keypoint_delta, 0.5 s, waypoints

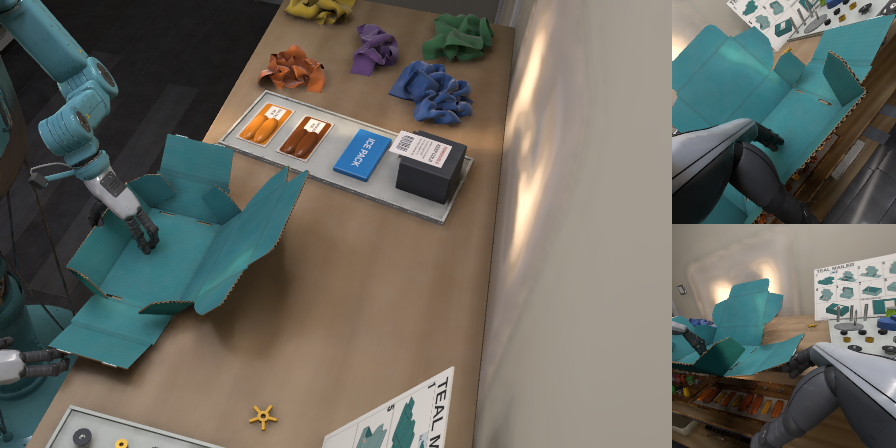R -420 1007 657, 26 64 72, 96 -9 -27, 90, tips 15 -6 124, 21 99 125, 4 98 125. L -334 1000 910, -9 99 4, -92 -10 39, 96, tips 15 12 123, 21 -106 124, 4 -106 125. Base. Camera 1883, 5 72 69, 100 -7 0

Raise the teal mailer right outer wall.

R584443527488477517498489517t500500500i500501500m500501500 L502508501490495503489505504t500500500i500501500m500506502 B500500500
